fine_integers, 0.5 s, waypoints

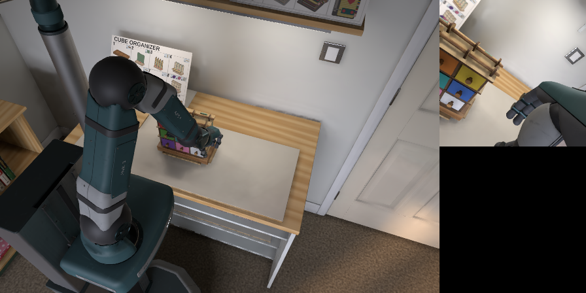R 159 432 233, 2 6 -100, 25 97 6, 39, tips 15 19 124, 21 74 126, 4 74 126. Base. Camera 409 -250 1108, -19 62 -76, 94 33 3
15852,43205,23285,3978,31054,890,3948,1496,1950,12435,2082,7388,12576,399,7408,12564,0,0,0

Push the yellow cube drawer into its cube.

15994,43259,23269,3858,31071,893,3949,1508,2007,12512,2079,7345,12574,402,7364,12560,35,0,1
